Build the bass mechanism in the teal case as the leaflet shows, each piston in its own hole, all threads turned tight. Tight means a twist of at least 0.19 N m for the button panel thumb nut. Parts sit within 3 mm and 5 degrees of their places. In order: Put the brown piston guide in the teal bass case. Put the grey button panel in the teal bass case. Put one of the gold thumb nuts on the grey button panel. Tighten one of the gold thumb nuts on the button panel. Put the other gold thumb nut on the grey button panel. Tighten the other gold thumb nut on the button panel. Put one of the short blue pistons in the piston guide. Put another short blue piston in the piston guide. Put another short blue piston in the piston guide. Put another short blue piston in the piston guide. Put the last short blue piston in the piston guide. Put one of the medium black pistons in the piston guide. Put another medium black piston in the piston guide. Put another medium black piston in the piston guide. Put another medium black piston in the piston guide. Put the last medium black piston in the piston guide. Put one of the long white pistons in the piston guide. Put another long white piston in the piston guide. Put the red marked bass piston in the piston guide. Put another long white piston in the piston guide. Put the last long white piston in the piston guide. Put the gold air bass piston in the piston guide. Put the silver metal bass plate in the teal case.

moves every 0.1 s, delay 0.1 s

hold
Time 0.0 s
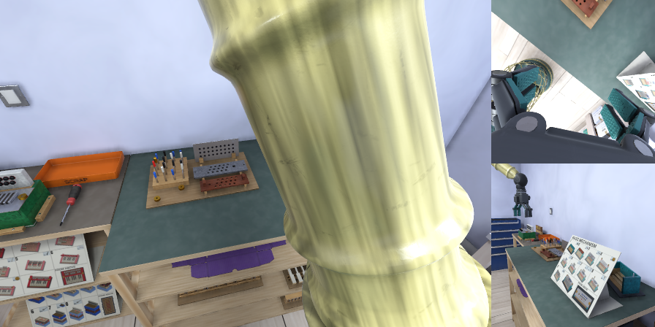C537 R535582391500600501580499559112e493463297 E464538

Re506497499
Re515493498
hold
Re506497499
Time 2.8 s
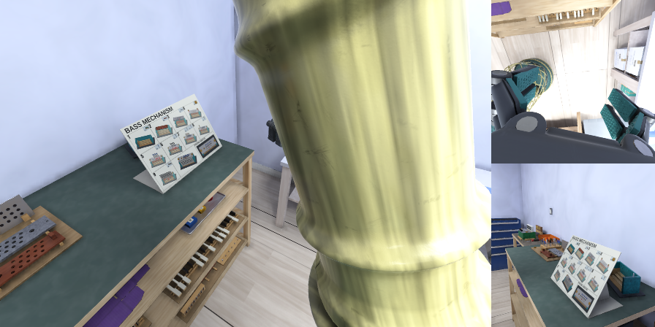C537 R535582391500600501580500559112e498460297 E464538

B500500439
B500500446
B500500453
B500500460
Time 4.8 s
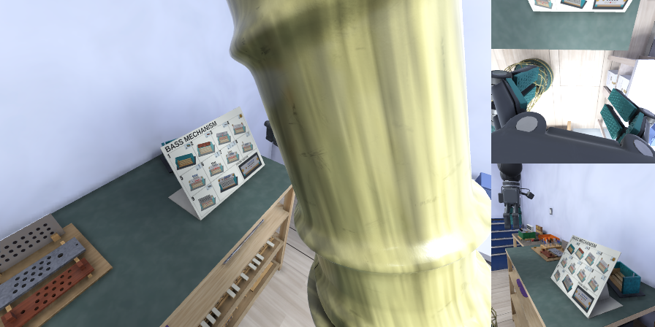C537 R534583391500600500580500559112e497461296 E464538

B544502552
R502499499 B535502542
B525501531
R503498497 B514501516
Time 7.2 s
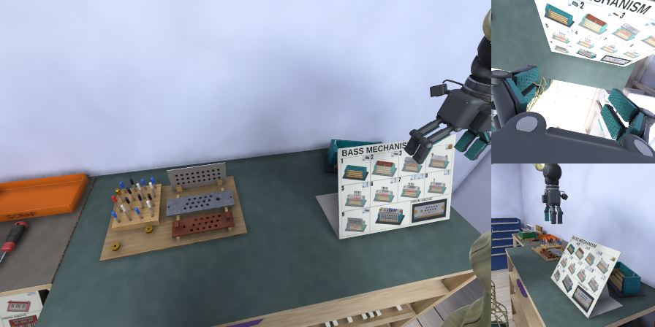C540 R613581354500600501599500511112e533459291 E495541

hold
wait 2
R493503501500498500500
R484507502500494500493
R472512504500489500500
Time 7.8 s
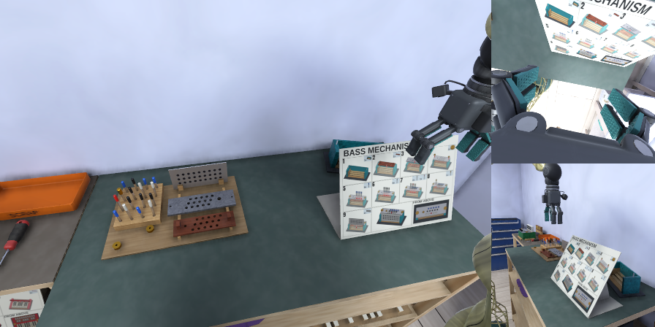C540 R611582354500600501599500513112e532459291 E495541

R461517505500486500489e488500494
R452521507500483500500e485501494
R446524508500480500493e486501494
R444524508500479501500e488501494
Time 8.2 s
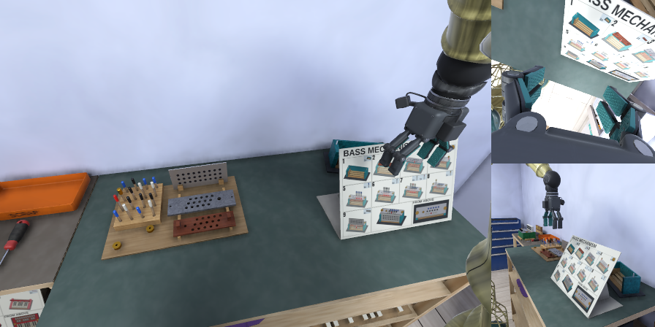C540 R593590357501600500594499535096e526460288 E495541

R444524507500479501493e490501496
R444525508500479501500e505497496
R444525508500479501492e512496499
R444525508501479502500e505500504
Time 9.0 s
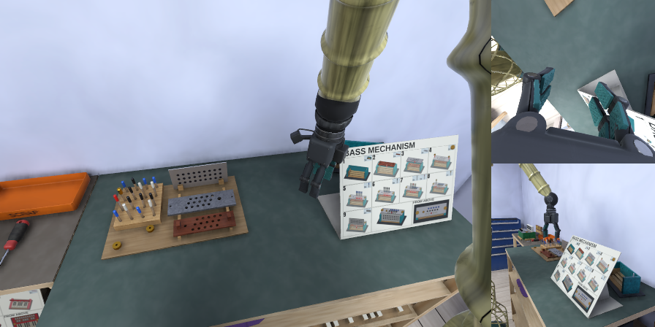C540 R548611363501600500557499582073e525461291 E495541

R445525508500479501493e496511519
R443525508501479501500e500511522
R444525509501480502493e501513525
R445525509500480502500e495516525
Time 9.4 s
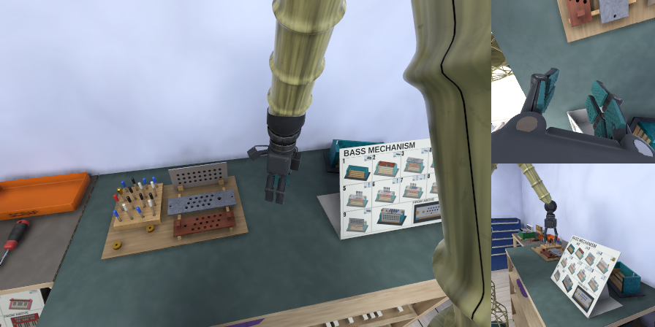C540 R520624366501600500524500597057e521468302 E495541

R445525508500479501494e496518527
R445526508500479501500e500520531
R448527508500481501496e496523530
R459528507500485501500e496524529
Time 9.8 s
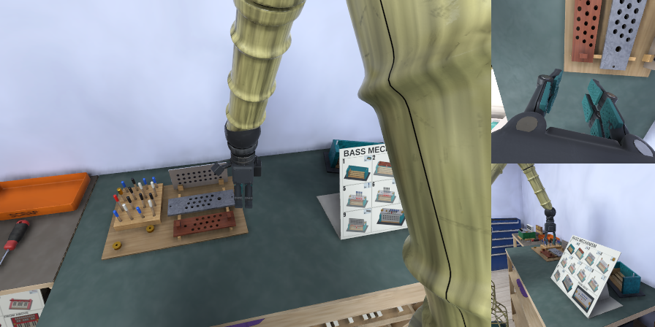C540 R496635370501600500493500600045e517477314 E495541

R470527505501489501500e496522526
R483521503501493501500e496516518
R493515501e496511511
R498508500e499505505
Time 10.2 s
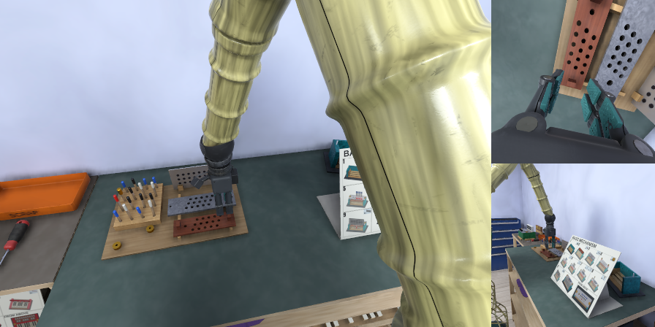C540 R485645371501600500479500598044e515484321 E495541

R500502500500500501500e500502501
Re501500500
hold
R500501500
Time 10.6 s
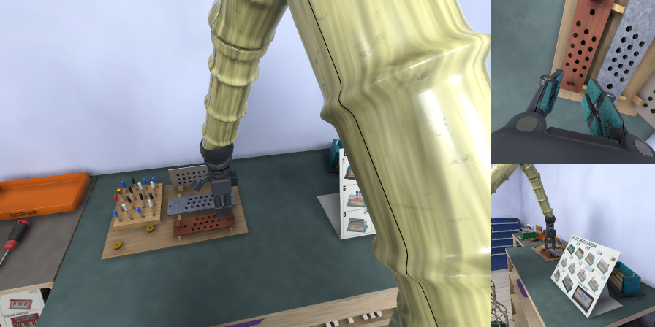C540 R484646371500600500478500598044e514485322 E495541

R501504500501500500500
R502508500
R502513499501500500500
R502516499501500499500e497510509
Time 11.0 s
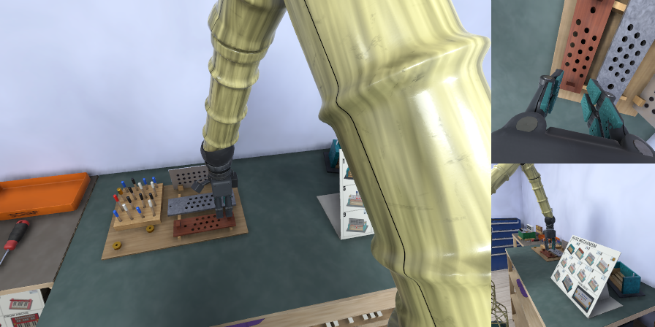C540 R485649372500600501478499598044e513487324 E495541

R501517499e500511511
R500517500
R500514500
R500509500
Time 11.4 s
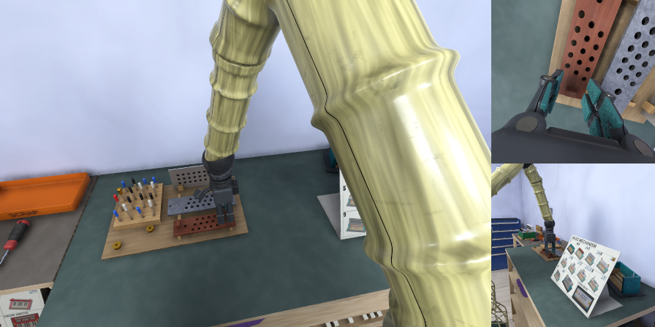C540 R485656371501600501478499598044e512492328 E495541

R500504499
hold
hold
R500499500501500500465
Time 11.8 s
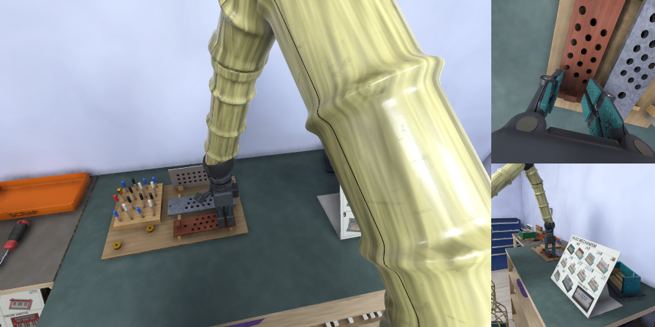C540 R485658371501600502478499598044e512493328 E495541

hold
R500500500
hold
hold
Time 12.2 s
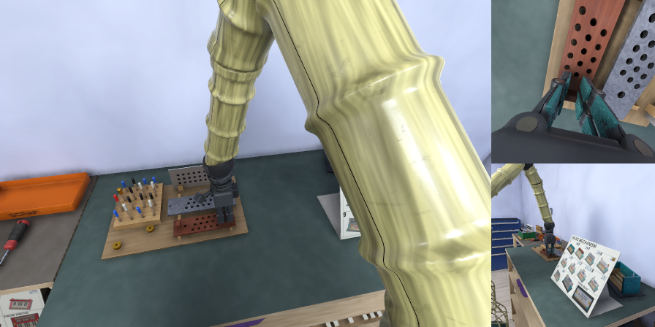C540 R485658371501600502478498598019e512492328 E495541

hold
hold
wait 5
R500492500
R502484501
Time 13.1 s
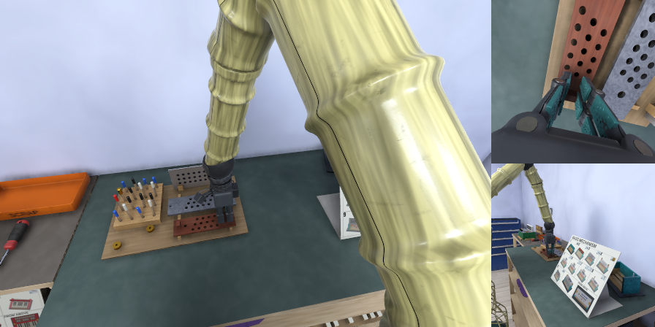C540 R485657371501600502478498598019e512491327 E495541

R509476504
R519472509499501501500
R531475516499502501500
R541483520499503501500
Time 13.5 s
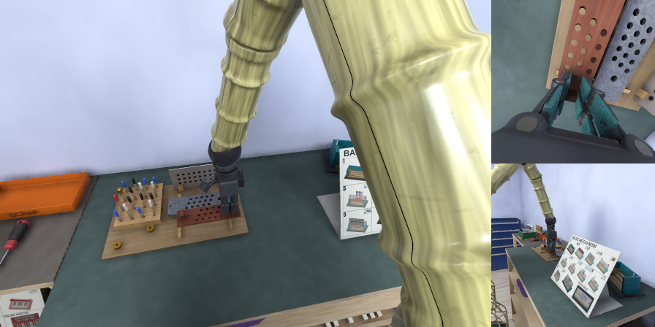C540 R491647374500600502479498598019e519486325 E495541

R546489522500503500500
R548492522500503500500
R548492523500503500500
R549492523500503500500e534499506
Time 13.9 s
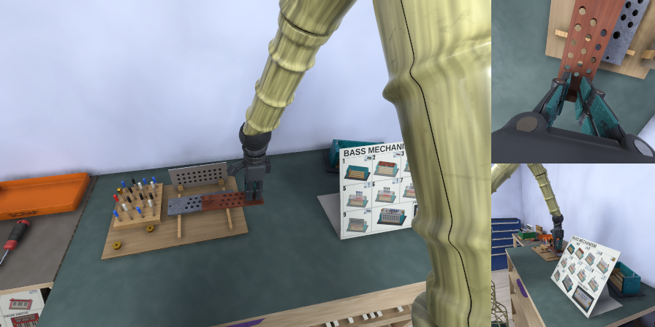C540 R511642384499600502484498599019e537483328 E495541

R549493523500503500500
R548493523500503500500
R548493523500503500500
R549492523500503500500
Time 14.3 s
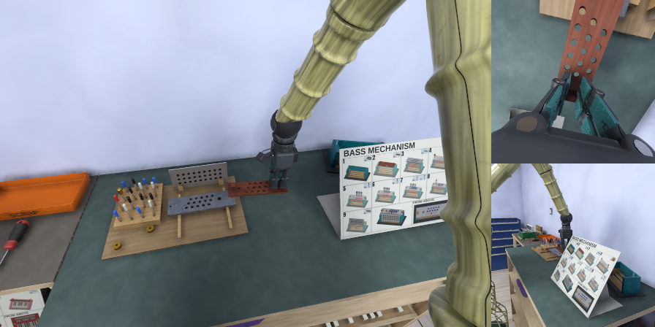C540 R532639394498600501488499599019e553483331 E495541

R549492523500503500500
R549493522501503500500
R548493522500503500500e529506501
R548493523500503500500
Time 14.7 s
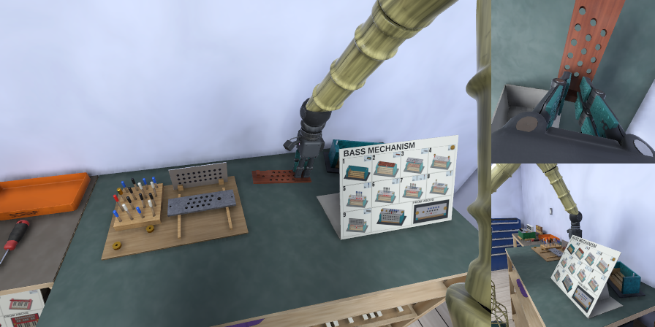C540 R556636406497600501493499600019e573485333 E495541

R548493523500503500500
R548492523500503500500
R548492522500503500500
R548493522500503500500
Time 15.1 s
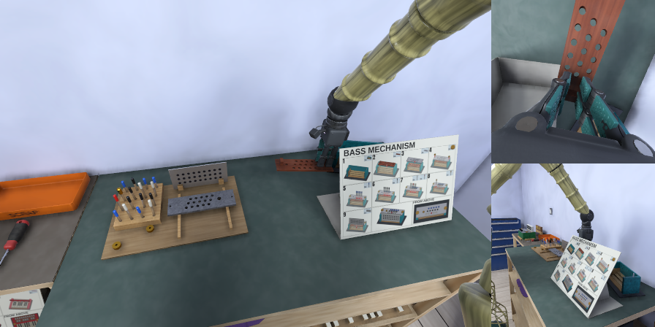C540 R578632417497600501498499600019e587490333 E495541

R548493523501503500500
R548493523501503500500
R548493522500503500500
R548493522500503500500
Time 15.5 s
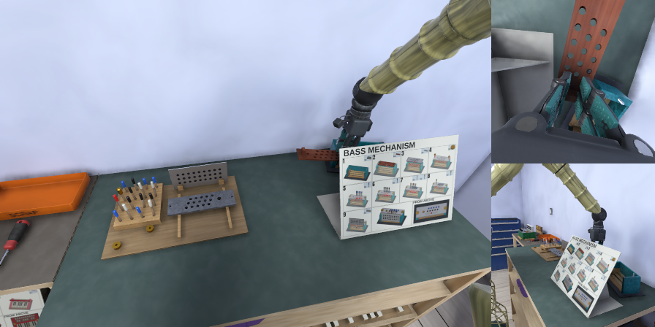C540 R599629427496600501502500600019e599496335 E495541

R547492523500503500500
R547492523500503500500e518519507
R547493522501503500500e517520507
R547493522501503500500e518522507
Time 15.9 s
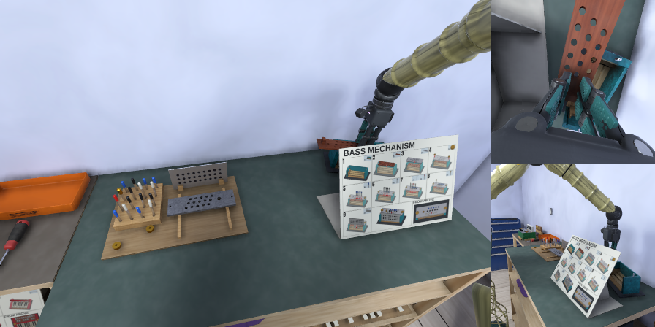C540 R620626437496600500507500600019e609505337 E495541

R548493522500503500500
R546495522500503500500
R537503518
R527509513501502500500
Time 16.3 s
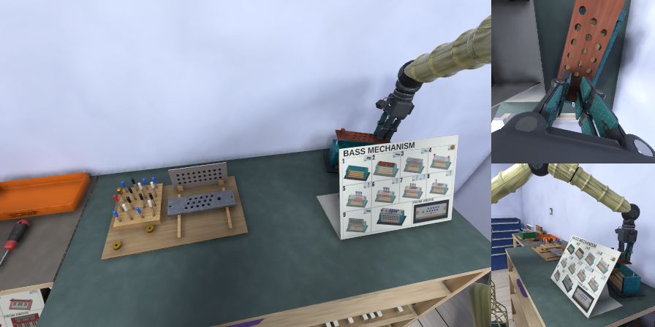C540 R640625447495600500511501599019e615518342 E495541

R515511507
R506511503
hold
R498501500
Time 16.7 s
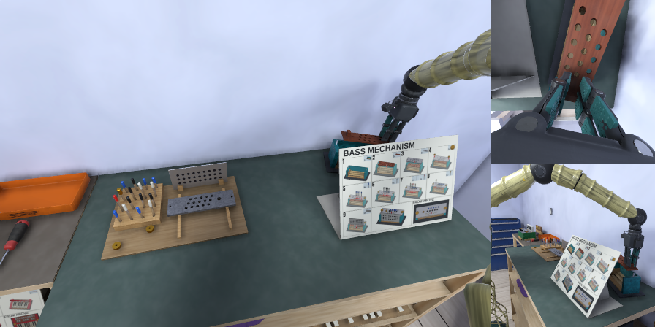C540 R644630449495600501512500599019e617524344 E495541

hold
R499499499
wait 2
R499498499
hold
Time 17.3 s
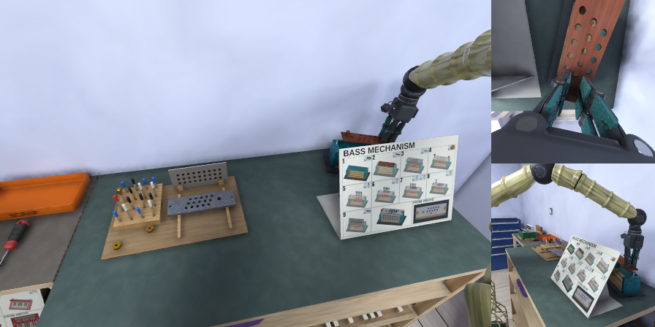C540 R644630449495600501512500599019e617523344 E495541

hold
hold
R498502500
R497506501
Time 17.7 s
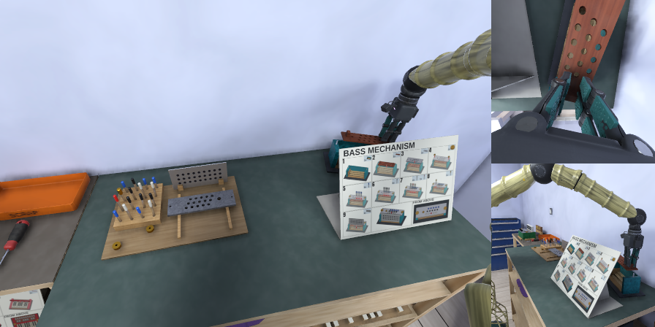C540 R644630449495600501512500599019e617523344 E495541

R497510501
R498512501
R499510500501501500500
R499507500
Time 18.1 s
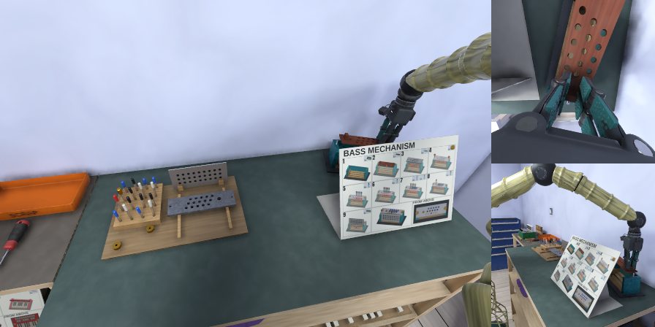C540 R643635450495600501512500599019e617526345 E495541

hold
hold
hold
hold
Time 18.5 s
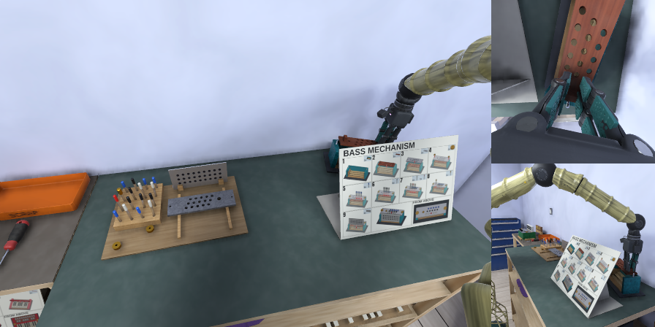C540 R643636450495600502513499599019e617526345 E495541

R499500499
R499501499
R500502499
R500503499
R500504500500499500500
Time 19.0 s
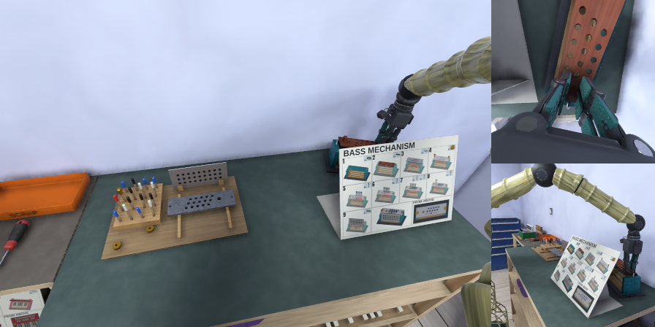C540 R643637450495600502513499599019e617526345 E495541

R500505500
R500504500
R500503499500500499500
R499503499
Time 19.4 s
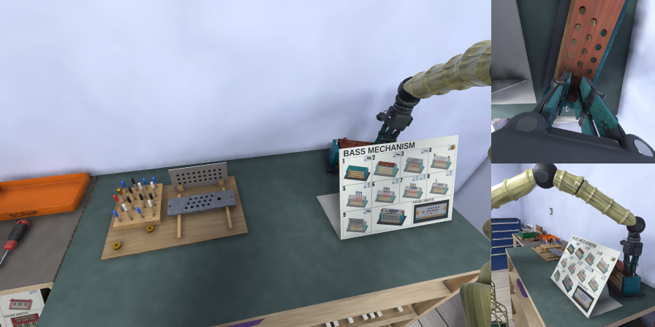C540 R644639450496600501512499599019e617528346 E495541

R499503500500500498500
R499502501500500498500
R499502501500500498500
R499502500500500498500
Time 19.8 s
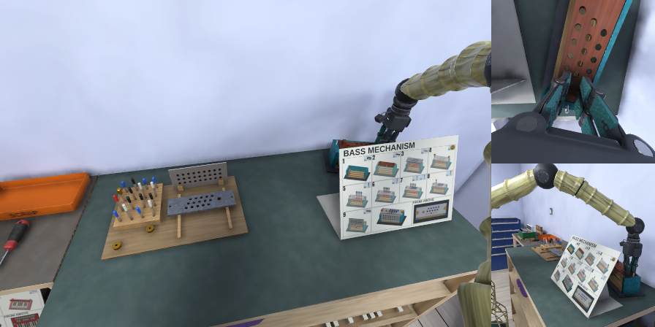C540 R644641450498600501512499599019e616528347 E495541

R499503500
R499503500500501499500
R499504500
R499504500500500499500
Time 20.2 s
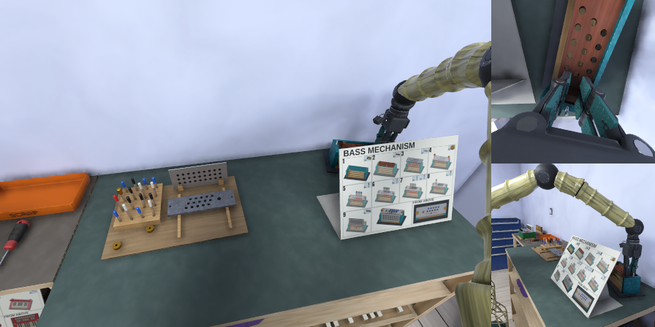C540 R644642450500600501513499599019e615529348 E495541

R499504500
R499504500
R499505500
R499506500499500499500
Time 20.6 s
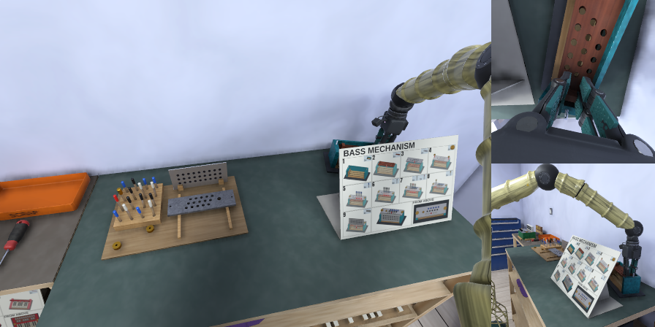C540 R644645450501600501513499599019e614530349 E495541

R499505500
R499504500
R499503500
R500504500
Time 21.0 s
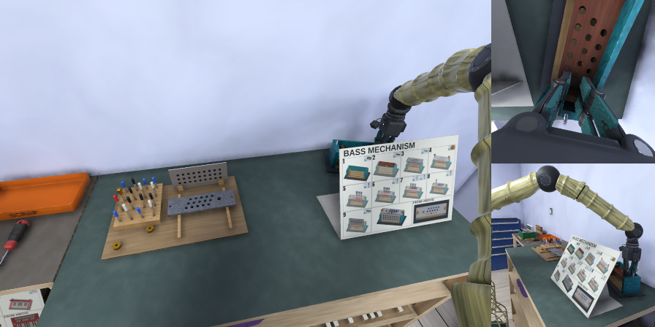C540 R643647450502600500513500599019e613532350 E495541

R500504500
hold
hold
R500499500
hold
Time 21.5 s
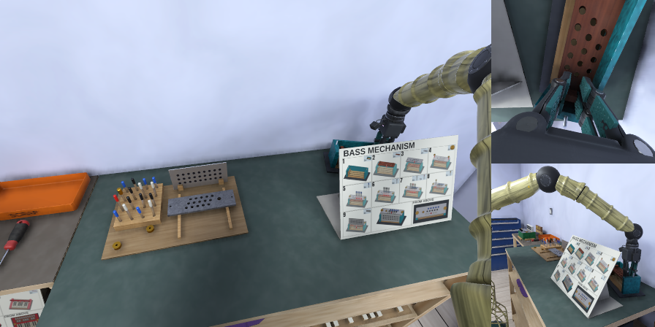C540 R644648450502600500513499599019e614532350 E495541

hold
R499500500
R499500500500500500511
hold
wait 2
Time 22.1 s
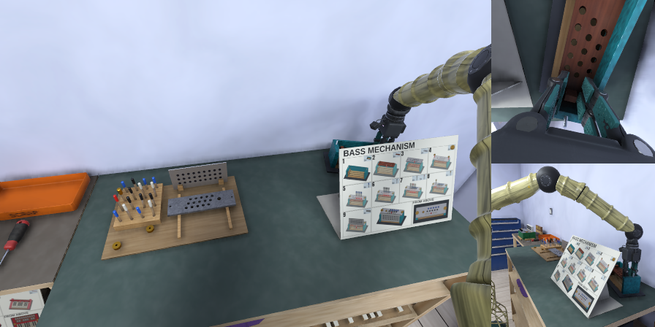C540 R644648450502600500513500599029e614532350 E495541

hold
hold
R500492501
R499484501
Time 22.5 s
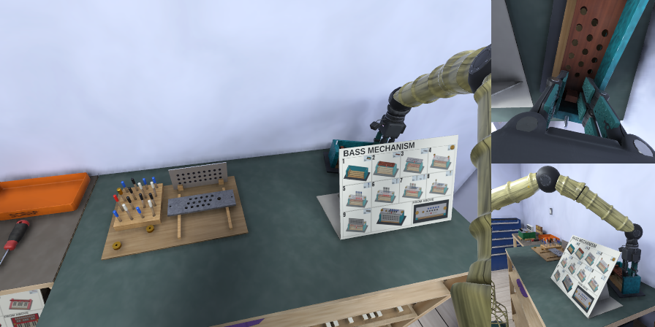C540 R644647450501600500513500599029e614532350 E495541

R498469501
R494458499501502500503
R484459495501507500500
R471468490500512500506
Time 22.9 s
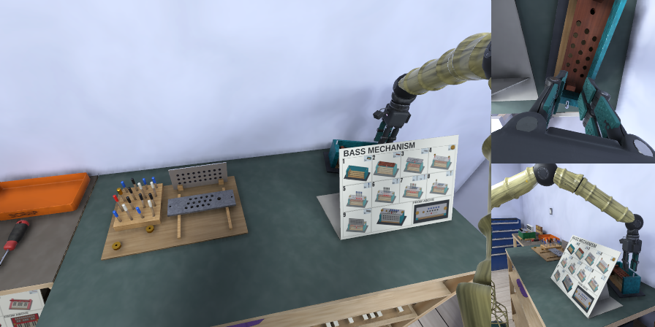C540 R642634450501600501515499599033e613525347 E495541

R456482487499518500500
R444494484500523500504
R439502481500525499500
R438503480500525500505
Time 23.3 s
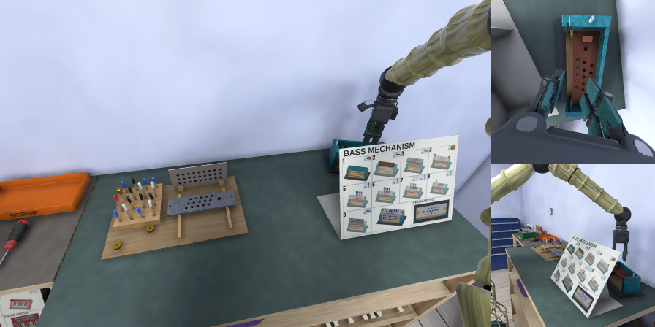C540 R618629442502600501548498588041e597506343 E495541

R438504481500525500500e449477500
R439505481500526500504e446481501
R438506481500526500500e446484499
R438505480500525501505e446486498
